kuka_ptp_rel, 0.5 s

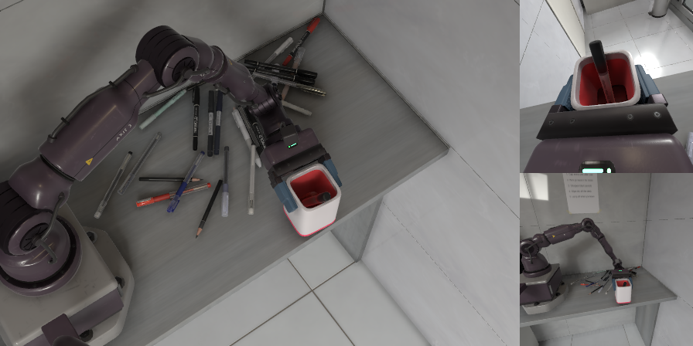R joints -12 69 -7 83 -64 76 -30, 436 -118 94, -10 -95 -31, -99 11 0, 77. Camera 6 -539 1248, 29 38 -88, 82 -57 2

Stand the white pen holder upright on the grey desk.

PTP_REL {A1 -0.36, A2 -0.19, A3 -0.12, A4 -0.61, A5 -0.76, A6 -0.33, A7 -0.91}
GRIP(66.6)
